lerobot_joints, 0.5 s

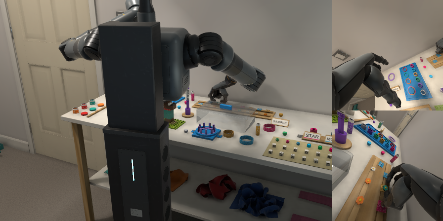R joints 40 39 -40 73 81 -58 -46, 641 -170 21, 1 1 -100, 40 92 1, 12, tips 17 27 108, 26 66 109, 6 44 75, -13 40 66. L joints 45 65 -23 134 59 -99 62, 519 181 361, 0 0 -100, -100 0 0, 71, tips 17 13 122, 29 -105 124, 6 -44 75, -13 -40 67. Torso joints 651. Base. Camera -1179 -463 725, 88 29 -38, 30 -95 -3
{"right_j1.pos": 40.0, "right_j2.pos": 39.0, "right_j3.pos": -40.4, "right_j4.pos": 73.3, "right_j5.pos": 80.7, "right_j6.pos": -58.2, "right_j7.pos": -46.3, "right_grip.pos": 12, "right_thumb_x.pos": 17.3, "right_thumb_y.pos": 26.6, "right_thumb_z.pos": 107.7, "right_index_x.pos": 25.7, "right_index_y.pos": 66.3, "right_index_z.pos": 109.4, "right_middle_x.pos": 5.6, "right_middle_y.pos": 43.6, "right_middle_z.pos": 74.6, "right_ring_x.pos": -13.1, "right_ring_y.pos": 40.2, "right_ring_z.pos": 66.2, "left_j1.pos": 44.9, "left_j2.pos": 64.6, "left_j3.pos": -23.5, "left_j4.pos": 134.4, "left_j5.pos": 58.7, "left_j6.pos": -99.3, "left_j7.pos": 61.6, "left_grip.pos": 74, "left_thumb_x.pos": 16.9, "left_thumb_y.pos": 13.0, "left_thumb_z.pos": 121.9, "left_index_x.pos": 29.0, "left_index_y.pos": -105.0, "left_index_z.pos": 123.5, "left_middle_x.pos": 5.6, "left_middle_y.pos": -43.9, "left_middle_z.pos": 75.1, "left_ring_x.pos": -13.1, "left_ring_y.pos": -40.3, "left_ring_z.pos": 66.8, "t1.pos": 650.8, "forward.pos": 0.0, "left.pos": 0.0, "turn_left.pos": 0.0}

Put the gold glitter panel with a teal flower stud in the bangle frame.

{"right_j1.pos": 40.4, "right_j2.pos": 38.2, "right_j3.pos": -40.5, "right_j4.pos": 71.6, "right_j5.pos": 81.3, "right_j6.pos": -58.5, "right_j7.pos": -48.4, "right_grip.pos": 13, "right_thumb_x.pos": 17.5, "right_thumb_y.pos": 26.0, "right_thumb_z.pos": 107.7, "right_index_x.pos": 25.9, "right_index_y.pos": 66.3, "right_index_z.pos": 109.4, "right_middle_x.pos": 5.6, "right_middle_y.pos": 43.8, "right_middle_z.pos": 74.3, "right_ring_x.pos": -13.4, "right_ring_y.pos": 41.0, "right_ring_z.pos": 65.5, "left_j1.pos": 44.9, "left_j2.pos": 64.6, "left_j3.pos": -23.5, "left_j4.pos": 134.4, "left_j5.pos": 58.7, "left_j6.pos": -99.2, "left_j7.pos": 61.6, "left_grip.pos": 74, "left_thumb_x.pos": 17.0, "left_thumb_y.pos": 12.7, "left_thumb_z.pos": 121.9, "left_index_x.pos": 29.1, "left_index_y.pos": -105.0, "left_index_z.pos": 123.5, "left_middle_x.pos": 5.6, "left_middle_y.pos": -43.7, "left_middle_z.pos": 75.6, "left_ring_x.pos": -13.0, "left_ring_y.pos": -40.3, "left_ring_z.pos": 66.7, "t1.pos": 650.8, "forward.pos": 0.0, "left.pos": 0.0, "turn_left.pos": 0.0}
